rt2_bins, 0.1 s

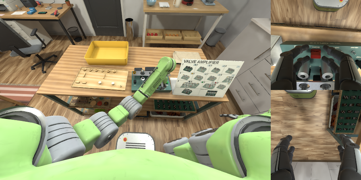R 217 -595 868, 0 0 -100, 100 3 0, 126, tips 18 -74 147, 18 74 147, -18 74 147, -18 -74 147. L 504 -156 872, 8 0 -100, -4 100 0, 38, tips 18 27 147, 18 -27 147, -18 -25 146, -18 25 146. Base. Camera 100 0 1479, 52 2 -86, 4 -100 0

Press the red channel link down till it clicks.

0 128 128 128 128 128 128 0 128 128 128 128 128 128 128 128 128 128 128 128 128 128 131 128 127 128 179 128 128 128 128 128 128 128 128 128 128 128 128 128 128 128
